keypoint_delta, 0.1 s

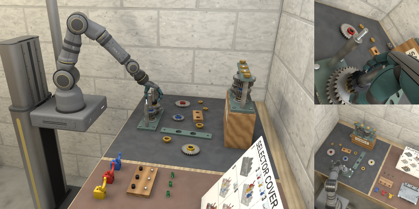R -23 551 1293, 0 100 0, 98 0 21, 52, tips 12 7 104, 20 72 105, 5 72 106. Base. Camera 1478, 0 41 91, 100 0 0

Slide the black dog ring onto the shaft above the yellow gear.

R502451500496499499505499499t500499500i500501500m500502500
